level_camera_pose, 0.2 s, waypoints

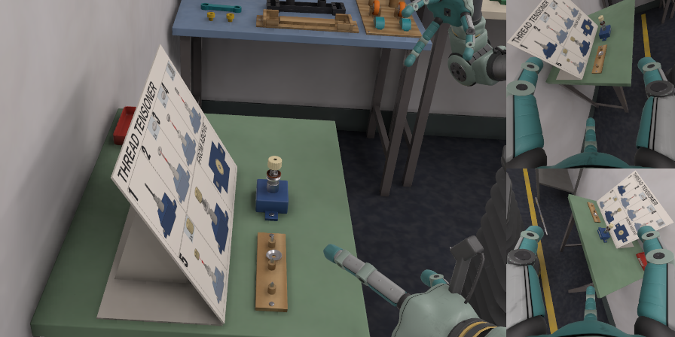R 373 489 1182, -51 47 -72, -82 1 58, 142, tips 0 -82 147, 71 41 147, -71 41 147. L 169 535 521, -39 44 81, 89 -4 45, 142, tips 0 82 147, 71 -41 147, -71 -41 147. Base. Camera 742, 3 56 82, 100 -5 0
R593622545449547428418501558142t500500500i500500500m500500500 L542634380461544581589496545142t500500500i500500500m500500500 B500500500

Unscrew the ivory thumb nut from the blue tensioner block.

R593622546449547428418501558142 B546492537
